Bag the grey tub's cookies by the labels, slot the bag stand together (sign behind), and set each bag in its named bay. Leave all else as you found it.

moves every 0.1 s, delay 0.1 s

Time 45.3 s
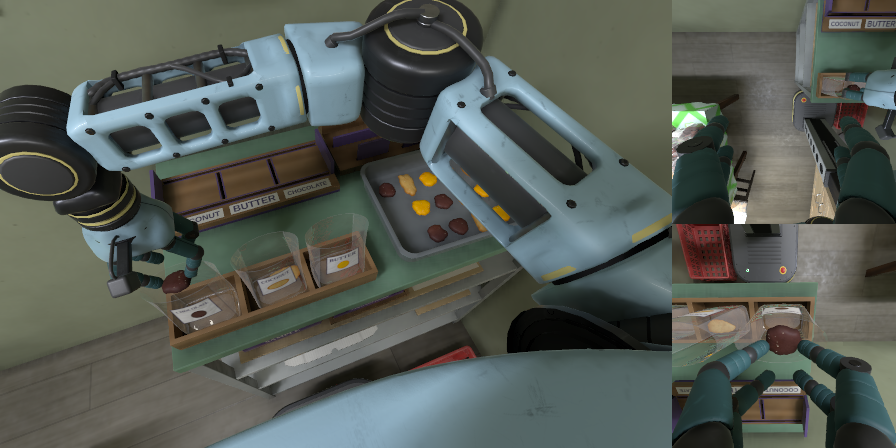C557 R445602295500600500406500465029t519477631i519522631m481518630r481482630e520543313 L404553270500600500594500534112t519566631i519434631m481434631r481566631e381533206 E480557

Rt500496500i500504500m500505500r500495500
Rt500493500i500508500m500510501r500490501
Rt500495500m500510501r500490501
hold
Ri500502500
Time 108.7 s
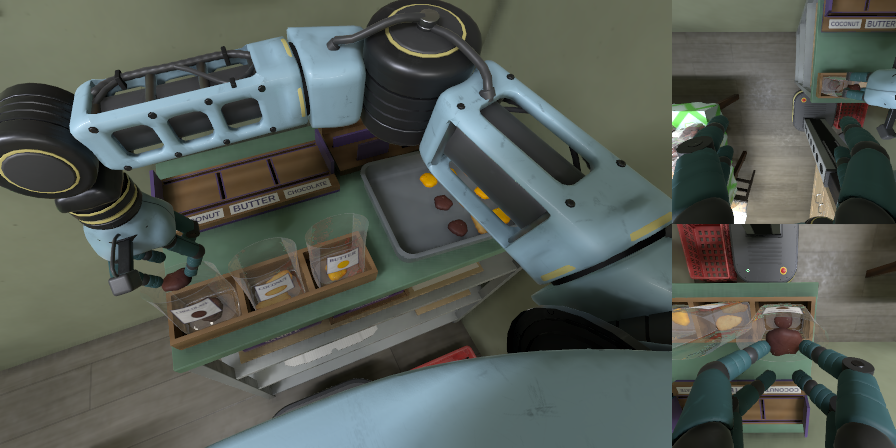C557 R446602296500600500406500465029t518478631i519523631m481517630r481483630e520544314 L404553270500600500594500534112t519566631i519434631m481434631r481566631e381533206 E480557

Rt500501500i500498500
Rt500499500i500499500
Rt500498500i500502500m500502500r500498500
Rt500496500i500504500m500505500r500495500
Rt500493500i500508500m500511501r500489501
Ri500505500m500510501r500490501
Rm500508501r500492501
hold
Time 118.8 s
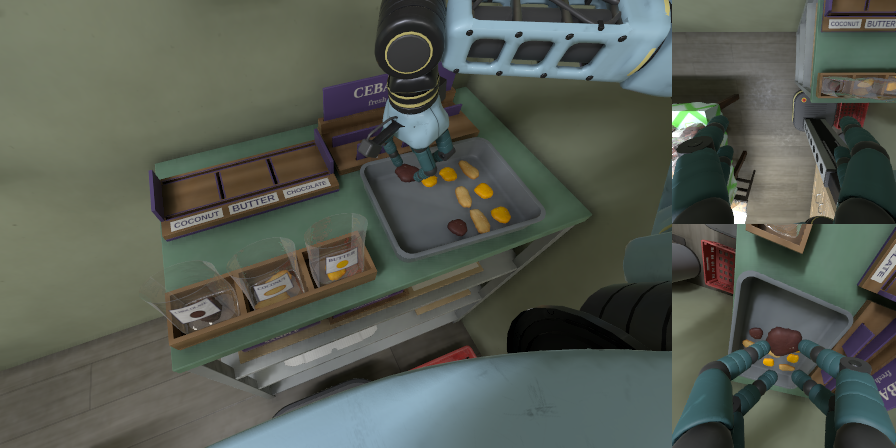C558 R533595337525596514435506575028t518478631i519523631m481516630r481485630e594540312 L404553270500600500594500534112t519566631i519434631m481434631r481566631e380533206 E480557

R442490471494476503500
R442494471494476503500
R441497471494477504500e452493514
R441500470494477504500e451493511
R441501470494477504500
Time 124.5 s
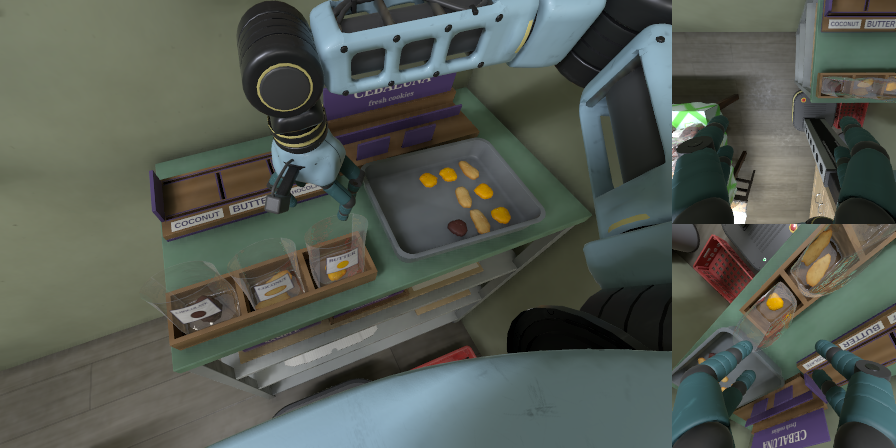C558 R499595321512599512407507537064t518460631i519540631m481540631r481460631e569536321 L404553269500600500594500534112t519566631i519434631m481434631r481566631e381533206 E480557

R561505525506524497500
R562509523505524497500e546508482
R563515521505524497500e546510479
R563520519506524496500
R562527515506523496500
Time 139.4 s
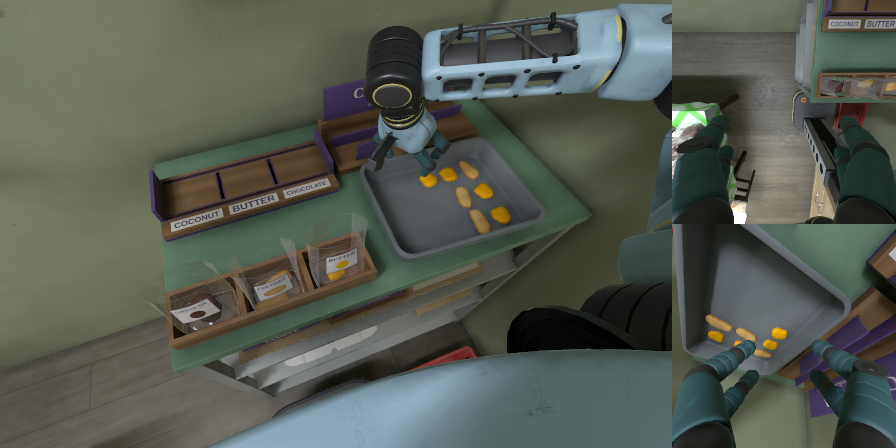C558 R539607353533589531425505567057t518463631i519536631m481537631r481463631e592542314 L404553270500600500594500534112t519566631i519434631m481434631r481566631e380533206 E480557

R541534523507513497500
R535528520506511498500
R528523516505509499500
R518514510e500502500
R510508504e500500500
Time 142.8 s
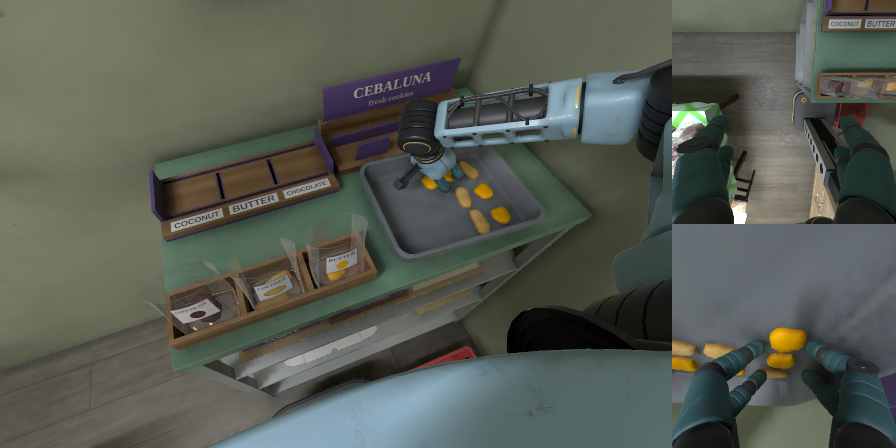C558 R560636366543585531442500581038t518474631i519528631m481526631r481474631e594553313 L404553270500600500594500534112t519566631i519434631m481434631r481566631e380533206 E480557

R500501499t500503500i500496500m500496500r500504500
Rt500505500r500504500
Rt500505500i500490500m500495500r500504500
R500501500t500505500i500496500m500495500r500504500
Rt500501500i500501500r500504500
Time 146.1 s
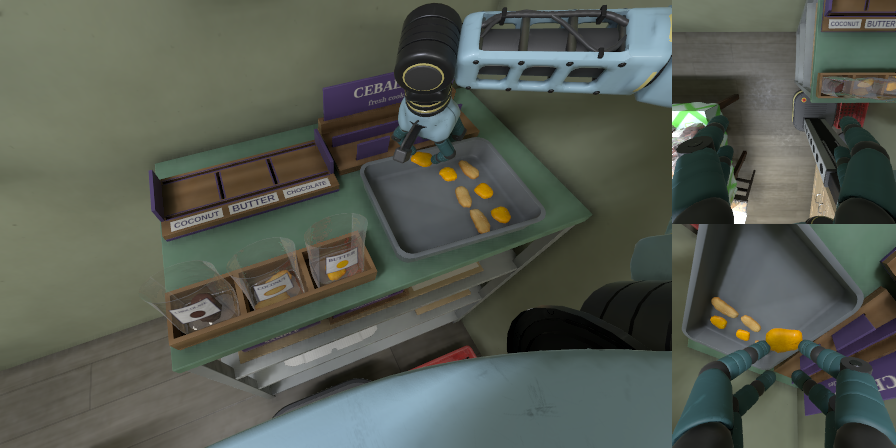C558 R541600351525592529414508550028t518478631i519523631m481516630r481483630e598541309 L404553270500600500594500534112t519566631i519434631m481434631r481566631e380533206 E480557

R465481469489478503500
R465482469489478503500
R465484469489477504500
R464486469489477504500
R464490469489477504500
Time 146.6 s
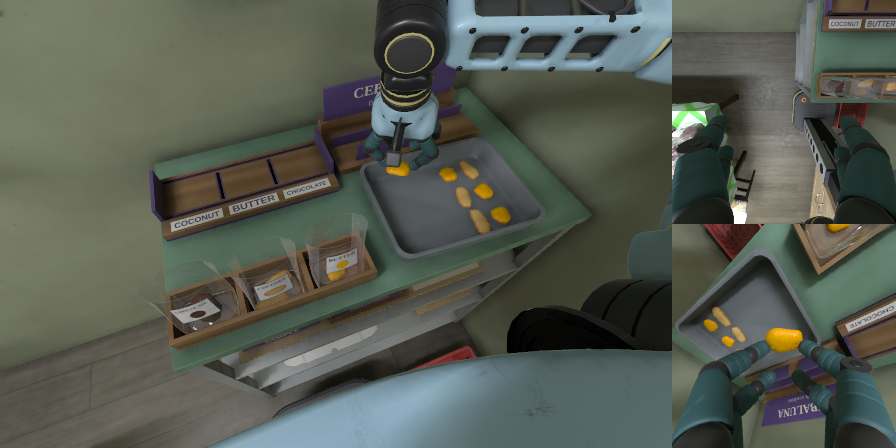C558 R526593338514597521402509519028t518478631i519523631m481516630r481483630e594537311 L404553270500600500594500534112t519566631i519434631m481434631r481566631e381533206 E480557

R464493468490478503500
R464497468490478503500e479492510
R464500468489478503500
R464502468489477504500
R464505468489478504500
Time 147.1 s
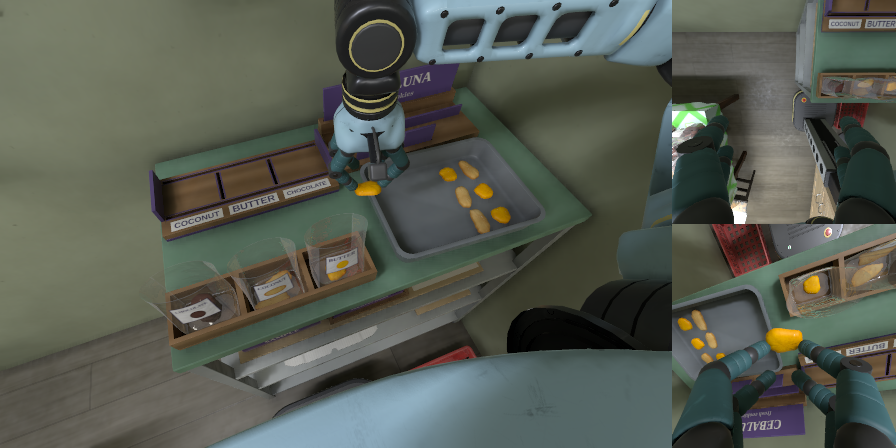C557 R511591325505599510401506487028t518478631i519523631m481516630r481483630e585534316 L404553270500600500594500534112t519566631i519434631m481434631r481566631e381533206 E480557

R468514471490480504500
R473523475492483503500
R483529484495489502500
R491527491497494502500
R498519496
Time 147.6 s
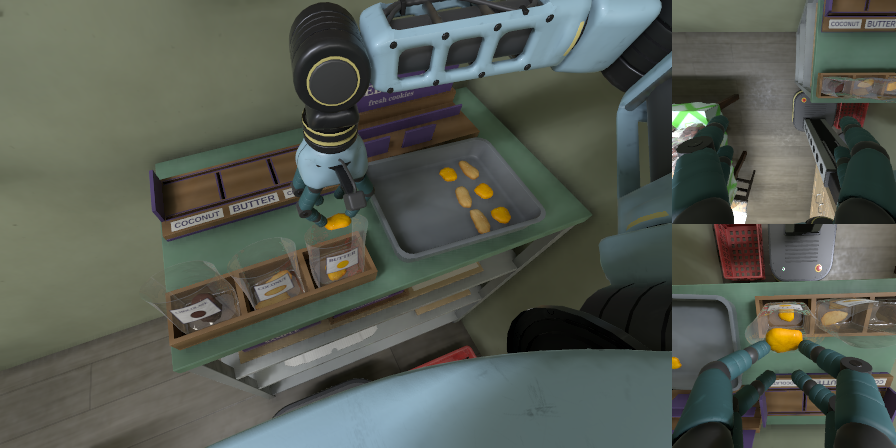C558 R501600316501600501406501465028t518478631i519523631m481516630r481483630e577538320 L404553270500600500594500534112t519566631i519434631m481434631r481566631e381533206 E480557

hold
hold
hold
hold
Rt500502500i500497499
Rt500499500i500499500
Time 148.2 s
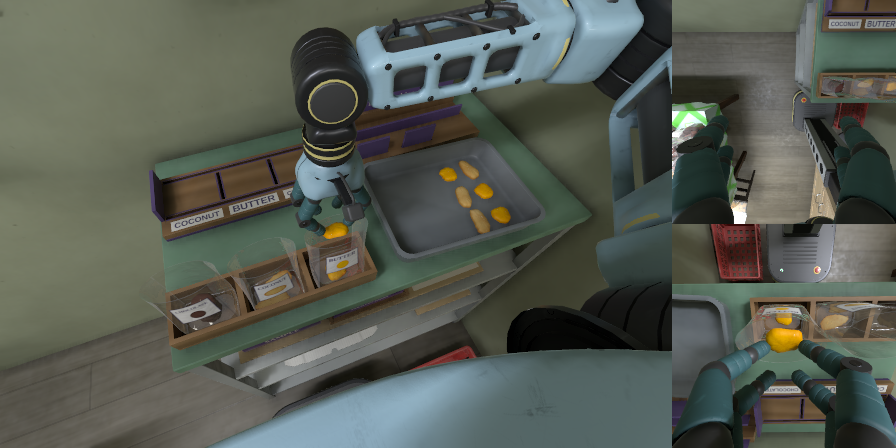C558 R501602316500600500406500465028t518478631i519523631m481516630r481483630e577539320 L404553270500600500594500534112t519566631i519434631m481434631r481566631e381533206 E480557

Rt500498500i500502500m500502500r500498500
Rt500496500i500505500m500505500r500495500
Rt500492500i500509500m500512501r500490501
Rt500494500i500506500m500511501r500490501
Ri500503500m500509501r500492501
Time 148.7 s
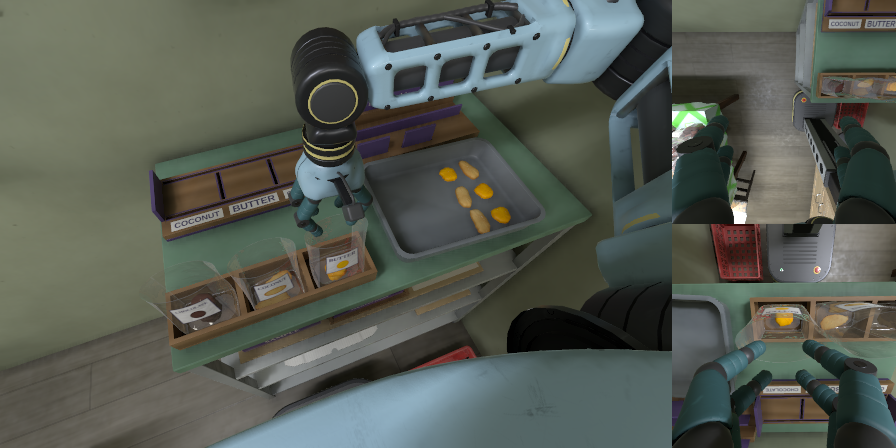C558 R501602316500600500406500465040t518472631i519529631m481523631r481477630e577539320 L404553270500600500594500534112t519566631i519434631m481434631r481566631e381533206 E480557

hold
Rr500497500
hold
Rm500501500r500499500
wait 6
R505489502e503493497
R510480506
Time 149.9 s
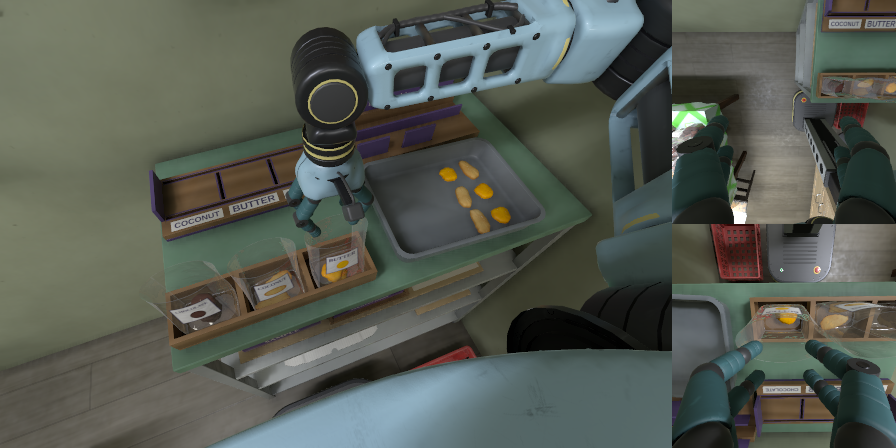C558 R501602316500600500406500465044t518470631i519530631m481530631r481470631e577538320 L404553270500600500594500534112t519566631i519434631m481434631r481566631e381533206 E480557

R522479516
R534486526500501500500t501494500i500506500m500506500r500494500
R547496535t501492500i500508500m500508500r500492500
R554503540500502499500
R559510539
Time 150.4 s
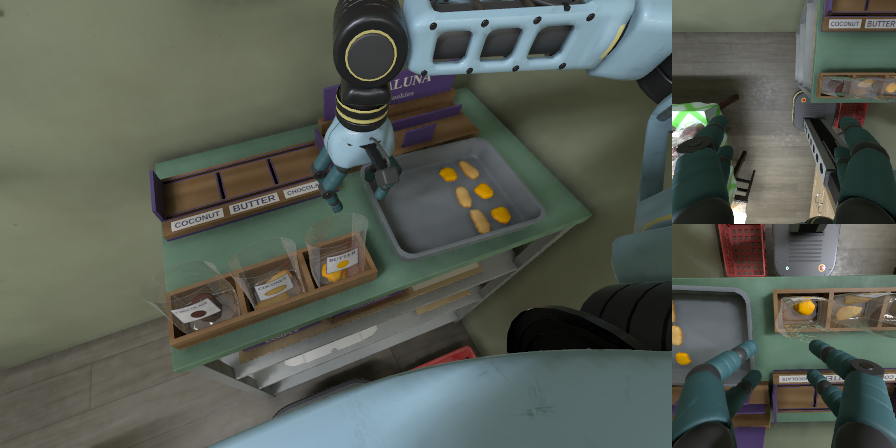C558 R514596327499600500406499466057t519463631i519536631m481536631r481464631e590540314 L404553270500600500594500534112t519566631i519434631m481434631r481566631e381533206 E480557

R560515537501502499500e541514475
R561521533
R560526530m500501500
R560531527500501499500
R560534524500502499500
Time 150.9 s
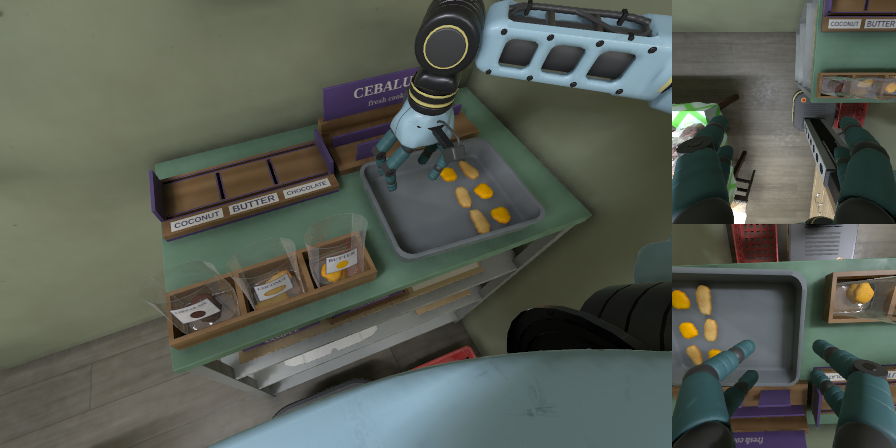C557 R538605341499600500405499467059t519462631i519537631m481538631r481463631e605547304 L404553270500600500594500534112t519566631i519434631m481434631r481566631e380533206 E480557

R560536523
R559536522
R555534521501501499500
R550531519501501499500
R542526515
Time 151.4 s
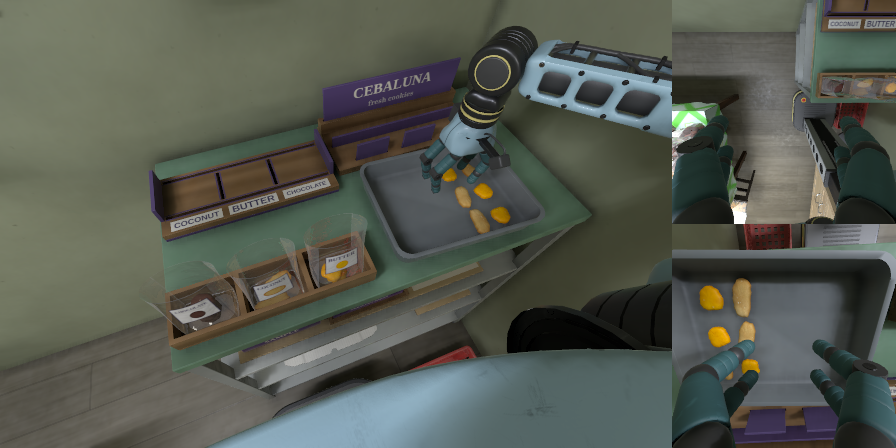C558 R561619350499600499405499469059t519462631i519538631m481538631r481463631e613552295 L404553270500600500594500534112t519566631i519434631m481434631r481566631e380533206 E480557

R534521512501501499500
R522513507
hold
hold
hold
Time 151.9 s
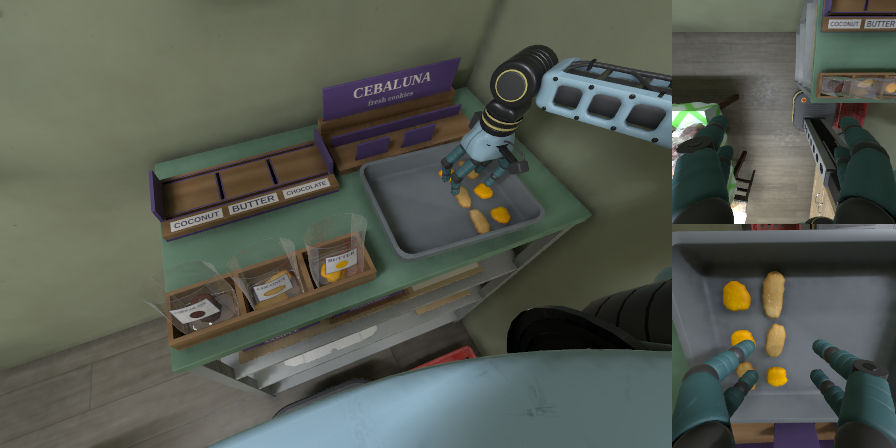C558 R570625354500600500405500470059t519462631i519538631m481538631r481463631e614554293 L404553270500600500594500534112t519566631i519434631m481434631r481566631e380533206 E480557

hold
hold
hold
R499499499
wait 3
R500509499
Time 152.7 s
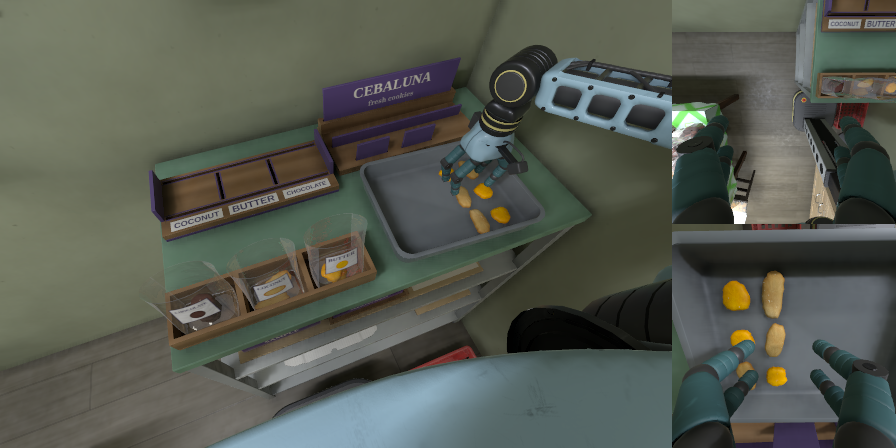C558 R570625354500600500405500470059t519462631i519538631m481538631r481463631e614554293 L404553270500600500594500534112t519566631i519434631m481434631r481566631e380533206 E480557

R500519499
R499527499
R500529499
R500526499
R499521499e496500507
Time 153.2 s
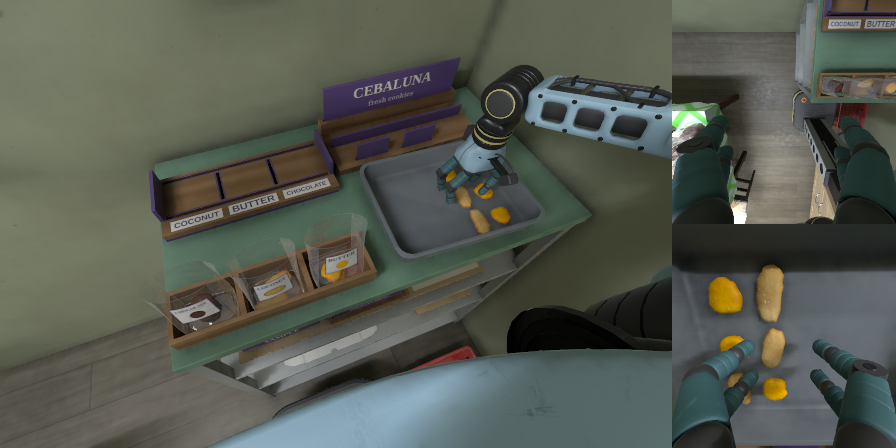C558 R570633354500600500405500470059t519462631i519538631m481538631r481463631e613555295 L404553270500600500594500534112t519566631i519434631m481434631r481566631e380533206 E480557

R491513497
R484506494
R477502492
R475500491500500501500
R475498491499500503500
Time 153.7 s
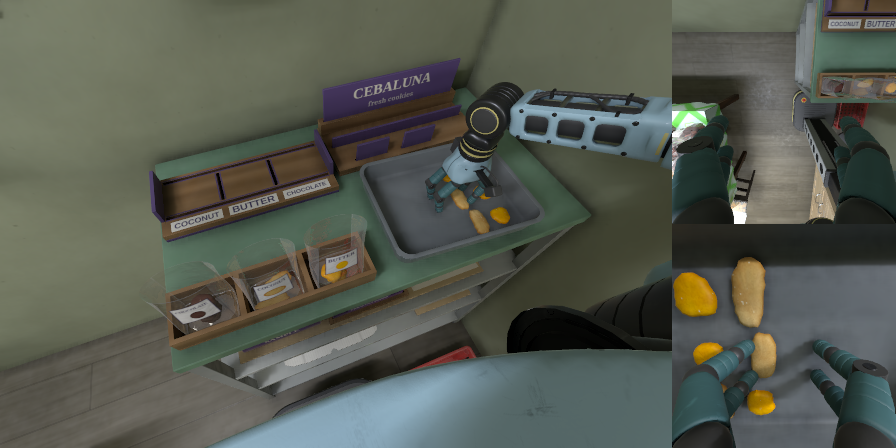C558 R564638352500600500405500470059t519462631i519538631m481538631r481463631e611555298 L404553270500600500594500534112t519566631i519434631m481434631r481566631e380534206 E480557

R475497492498500506500
R476495492496500512500
R477494492495500517500
R479493492494500521500
R479493493493500523500
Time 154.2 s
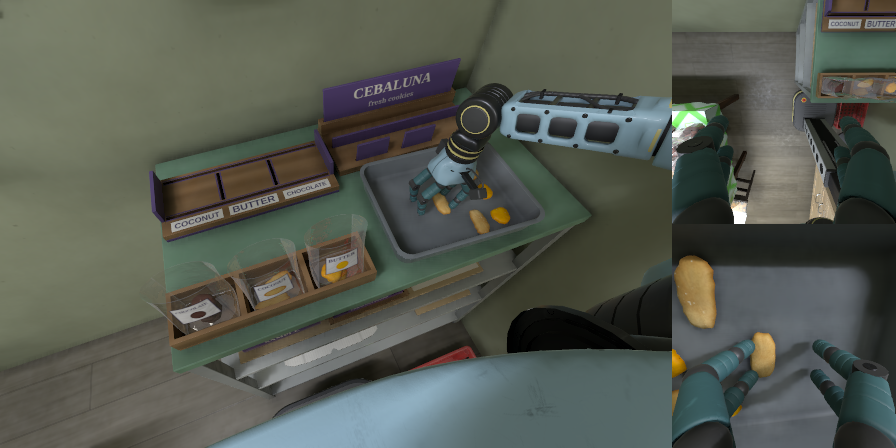C558 R553637349484599495406483471059t519462631i519538631m481538631r481463631e610556298 L404553270500600500594500534112t519566631i519434631m481434631r481566631e380534206 E480557

R480493493493500523500
R480493494493500523500
R480493493493500523500
R480494494493500523500
R480494494494500521500
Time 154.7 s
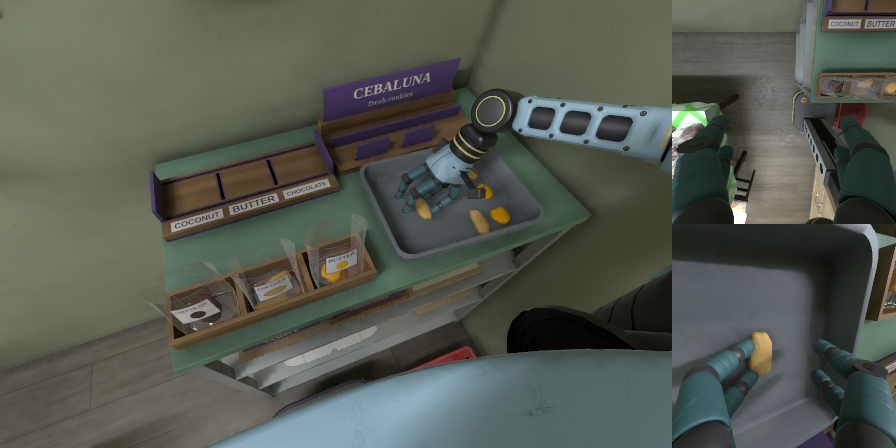C558 R545634346456589486415454474059t519462631i519538631m481538631r481463631e611557297 L404553270500600500594500534112t519566631i519434631m481434631r481566631e380534206 E480557

R480496494495500518500
R478497492497500512500
R476498492e495498508
R475499491499500502500e493497509
R475499492e493498509
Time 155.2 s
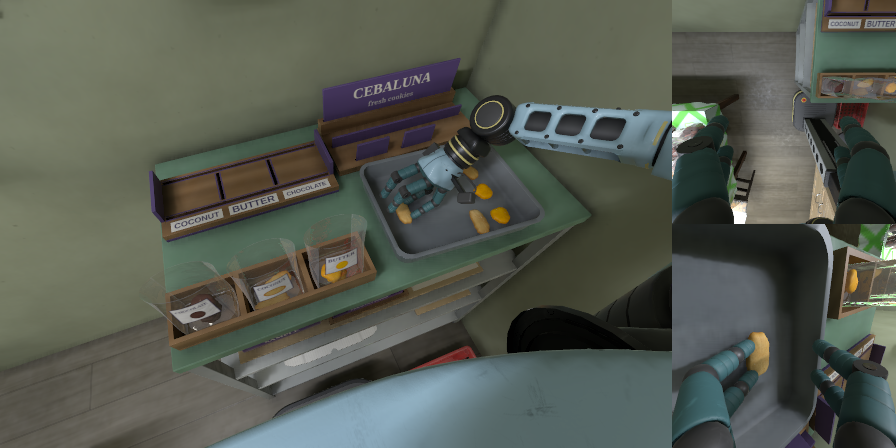C558 R534632343440578481426437477059t519462631i519538631m481538631r481463631e610557299 L404553270500600500594500534112t519566631i519434631m481434631r481566631e380533206 E480557

R480499493499500502500
R486499495499500504500
R491498496499500505500
R493498497499500505500
R494499497499500505500
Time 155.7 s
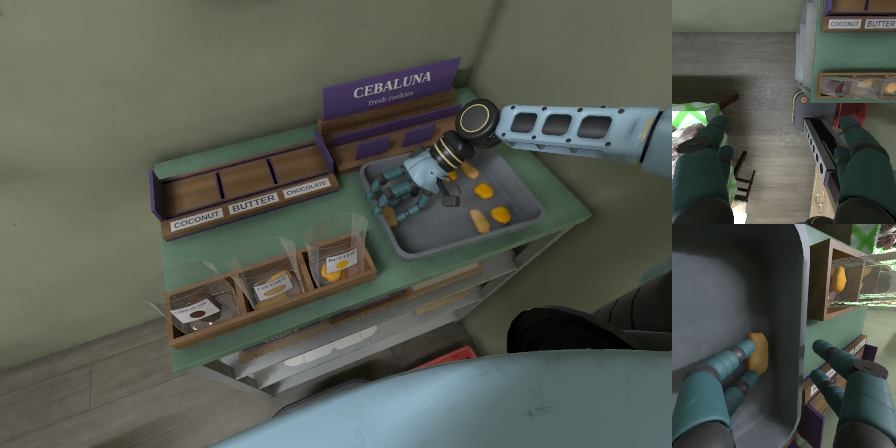C558 R528632342436575480429433478059t519462631i519538631m481538631r481463631e609558300 L404553270500600500594500534112t519566631i519434631m481434631r481566631e380533206 E480557

R495499497499500503500
R498500498501500496500
R500501500503500488500i500499500m500499500r500501500
R499503503506500481500t500504500i500494500m500494500r500506500
R497504506507500478500t500507499i500489499m500489499r500511499
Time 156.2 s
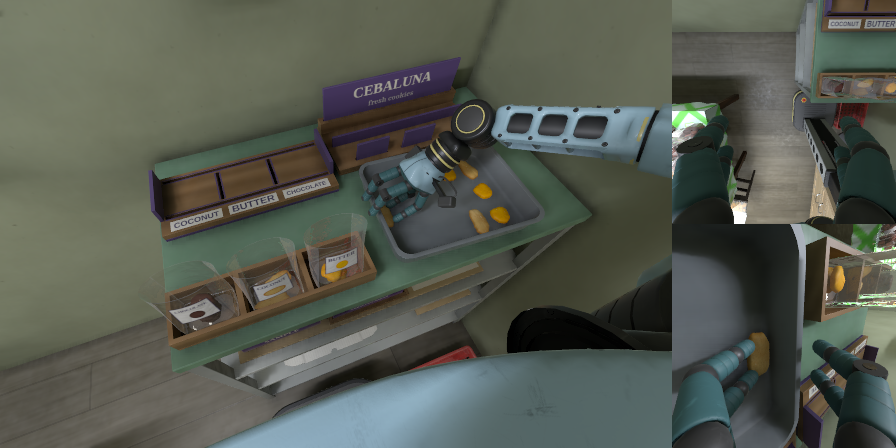C558 R527632341443580481424440476057t519463631i519536631m481537631r481464631e607557302 L404553270500600500594500534112t519566631i519434631m481434631r481566631e380533206 E480557

R495505509508500477500t500504500i500496500m500496500r500504500
R495506510508500477500
R497506508508500477500t500504500i500495500m500495500r500505500e477489522
R498506506507500478500t500503500i500499500m500499500r500501500e475488520
R500504503505500484500t500504499i500494499m500494499r500505499
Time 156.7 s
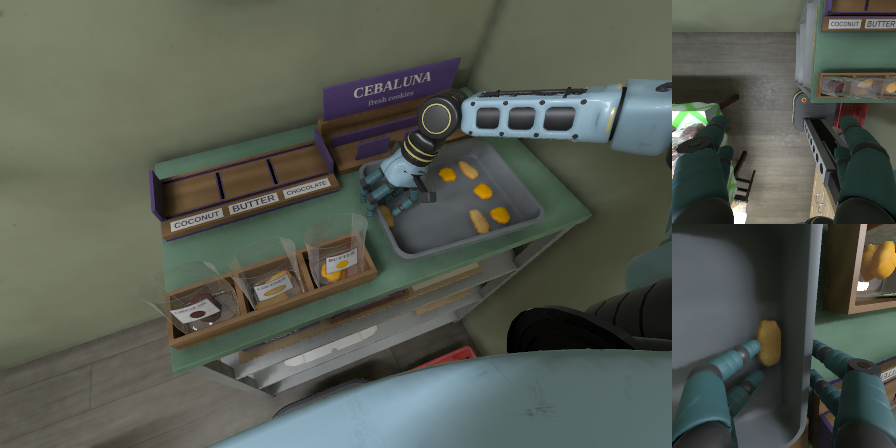C558 R526635345468594490410467472044t519469631i519529631m481530631r481471631e601555308 L404553270500600500594500534112t519566631i519434631m481434631r481566631e380533206 E480557

Rt499500500i500501500m500501500r500499500
hold
Rr500498501
hold
hold
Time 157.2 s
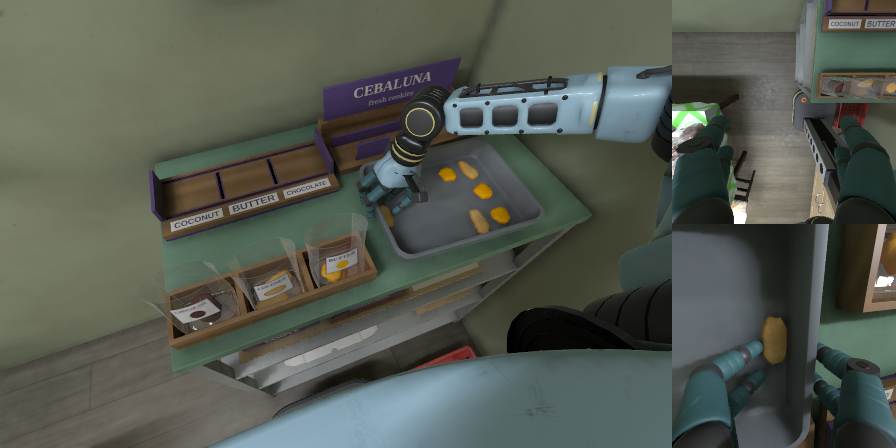C558 R526636346479597493407477471043t518470631i519529631m481530631r481470631e597552311 L404553270500600500594500534112t519566631i519434631m481434631r481566631e380533206 E480557

hold
R499501498
R498502498501500500500
R496502497
R495502497
R495502497t501500500
R495502497
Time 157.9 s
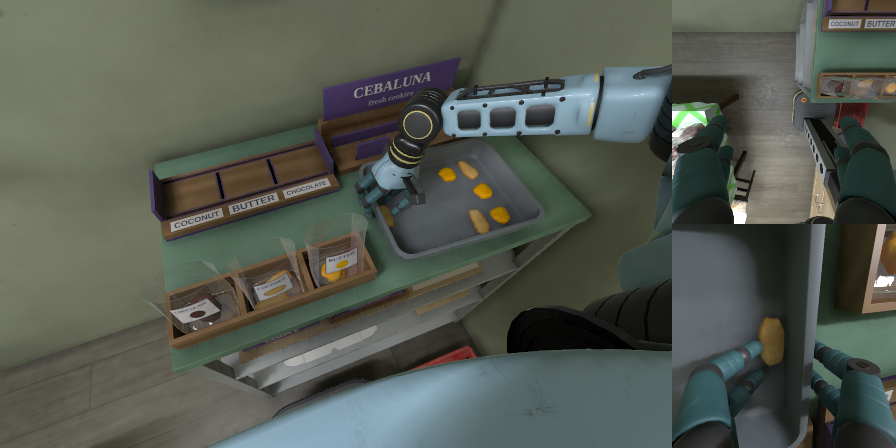C557 R525636345479598494407478471044t518470631i519529631m481530631r481470631e596552312 L404553270500600500594500534112t519566631i519434631m481434631r481566631e380533206 E480557

R491496496
R485490494t500501500
R481484493
R481482492t500502500
R484485493
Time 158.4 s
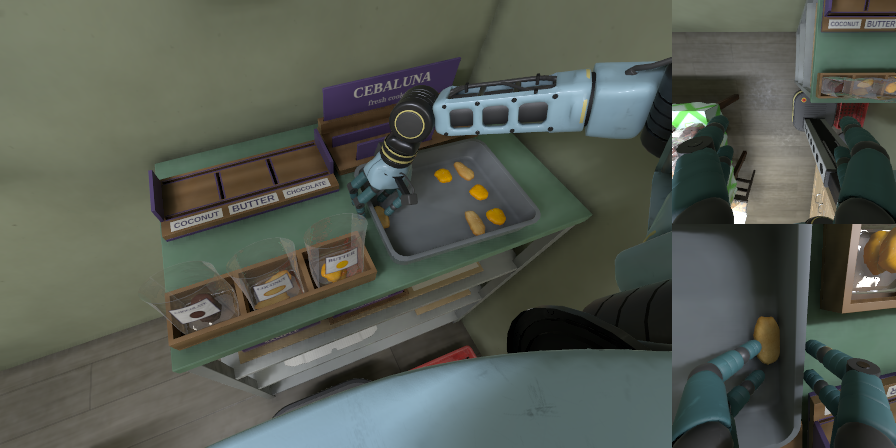C558 R521634344479598494407478471044t519469631i519529631m481530631r481470631e594551313 L404553270500600500594500534112t519566631i519434631m481434631r481566631e380533206 E480557

R487489495
R490491496
R492492497
hold
R498497498t500499500
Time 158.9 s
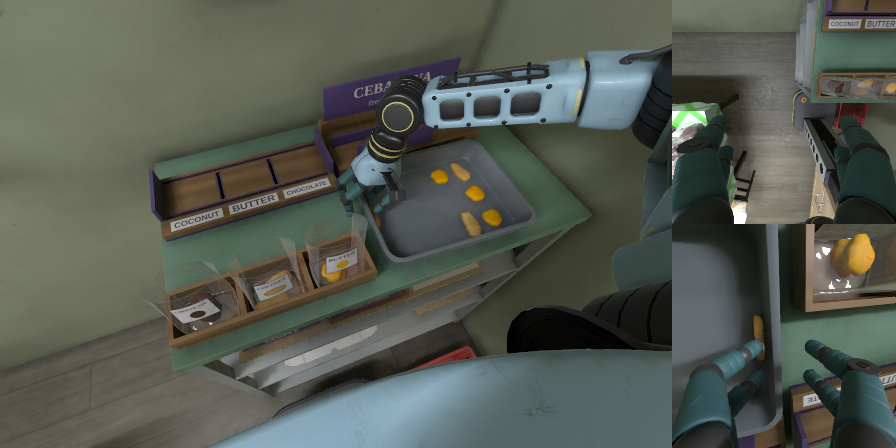C558 R515629342479598494407478471043t519471631i519529631m481530631r481470631e592550315 L404553270500600500594500534112t519566631i519434631m481434631r481566631e381533206 E480557

hold
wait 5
R502499499
hold
hold
hold
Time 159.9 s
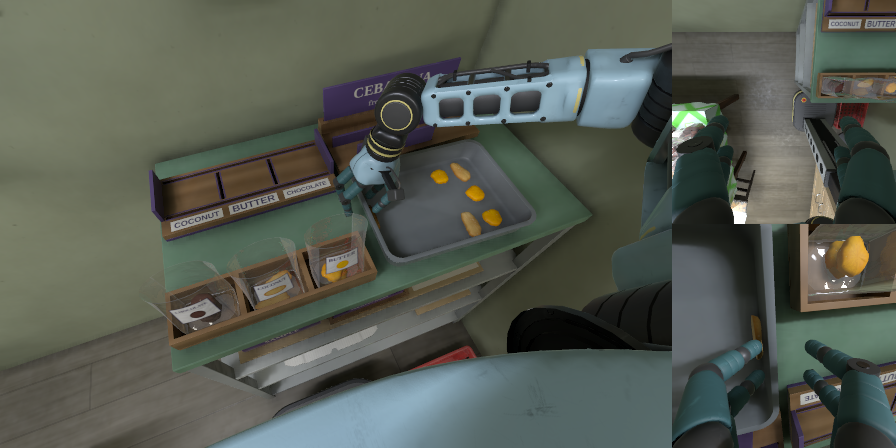C558 R515629342479597494407478471043t519470631i519529631m481530631r481470631e592550315 L404553270500600500594500534112t519566631i519434631m481434631r481566631e381533206 E480557

hold
R512501502500501508500t500505500i500495500m500495500r500505500
R522502504500501515500
R524508504499501520500t500505500i500495500m500495500r500505500
R520513504497501520500t500502500
R517516504496500517500t500505499i500493498m500493498r500508498
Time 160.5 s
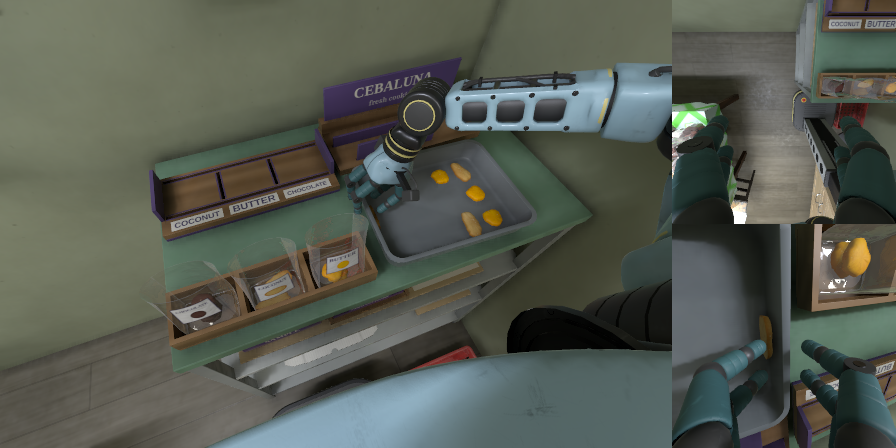C558 R519629343467594493410466472035t519474631i519525631m481526631r481474631e600552309 L404553269500600500594500534112t519566631i519434631m481434631r481566631e381533206 E480557

R517515506496498513500t500502499i500497499m500497499r500503499
R519510506498497508500t500504499i500494499m500493499r500506499
R520506506499496504500t500499501i500502501m500501501r500498501
R521502505500496501500e503500497
R519501505500496500500i500503501e502499498
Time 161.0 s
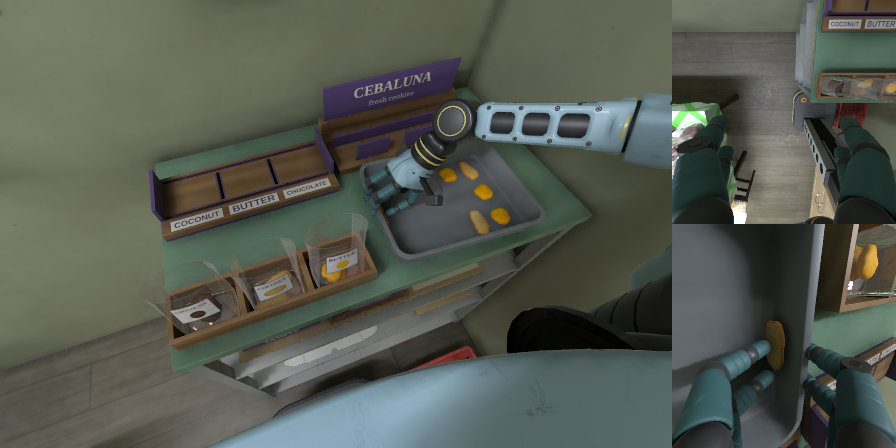C558 R526634345451586488419450471026t519478630i519521630m481521630r481480630e605557304 L404553270500600500594500534112t519566631i519434631m481434631r481566631e381533206 E480557

R514502504e501499499
Re499500501
hold
R501501499
Ri500499500
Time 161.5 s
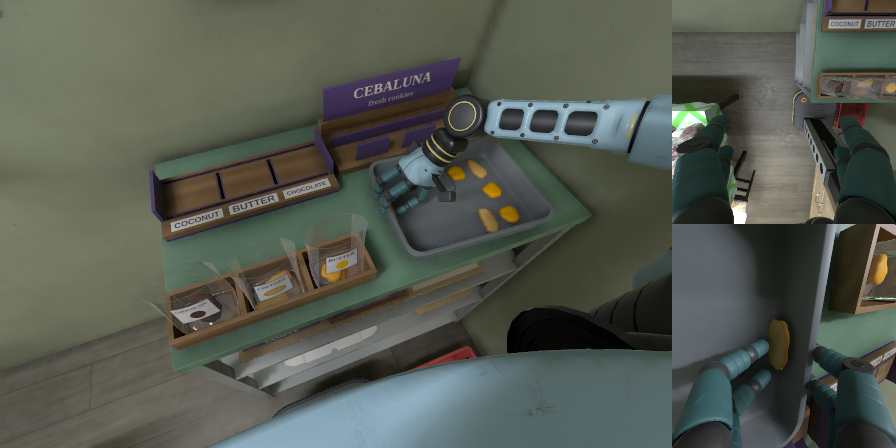C558 R531636347451586486420450468032t519477631i519525631m481523631r481477631e606557304 L404553270500600500594500534112t519566631i519434631m481434631r481566631e380533206 E480557

Rt500506500m500495500r500505500
hold
Rm500495500r500505500
Rt500501499i500494499m500496499r500503499
Rt500502498i500492498m500494498r500504498
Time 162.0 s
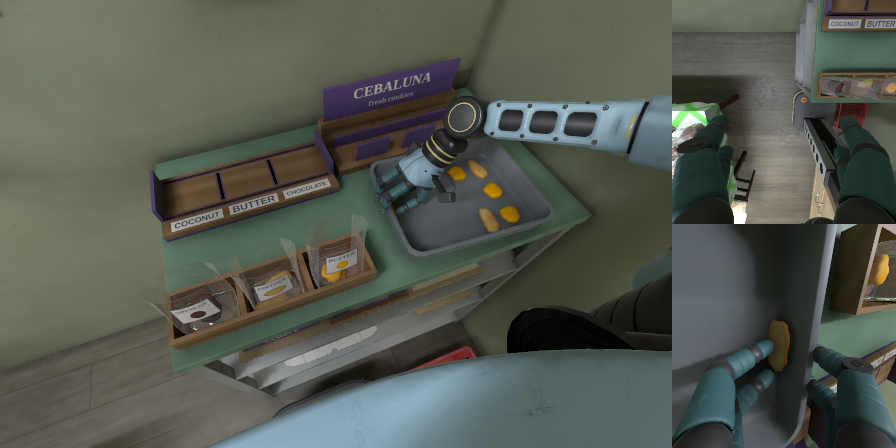C558 R531636347451586486420450468025t519483631i519524631m481520631r481482631e606557303 L404553270500600500594500534112t519566631i519434631m481434631r481566631e380533206 E480557

Rm500495498
Rt500504499i500493498m500494498r500505498
Rr500504499
hold
Ri500496499
Rm500497499
hold
